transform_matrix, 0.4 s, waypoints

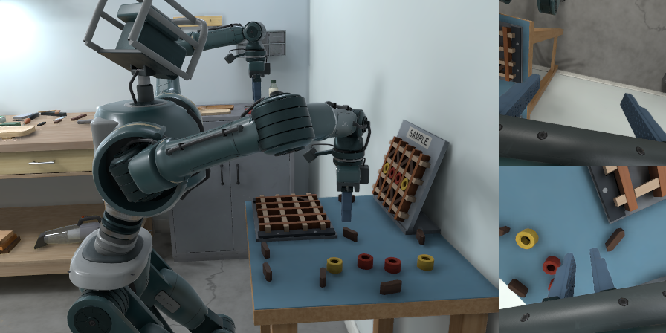R 477 -120 89, 0 0 -100, 21 98 0, 21. L 307 394 281, 0 0 -100, 0 100 0, 110. Base. Camera 235 -1035 491, 3 96 -29, 100 -4 -3
right matrix: -0.977 0.215 0.001 0.477 0.215 0.977 -0.001 -0.120 -0.001 0.000 -1.000 0.089; gripper: 0.021
left matrix: -1.000 -0.001 0.001 0.307 -0.001 1.000 -0.001 0.394 -0.001 -0.001 -1.000 0.281; gripper: 0.110
base: 0.000 0.000 0.000

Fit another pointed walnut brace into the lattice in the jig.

right matrix: -0.994 -0.113 0.002 0.513 -0.113 0.994 0.000 -0.271 -0.002 -0.001 -1.000 0.082
left matrix: -1.000 -0.001 0.001 0.307 -0.001 1.000 0.000 0.394 -0.001 0.000 -1.000 0.280
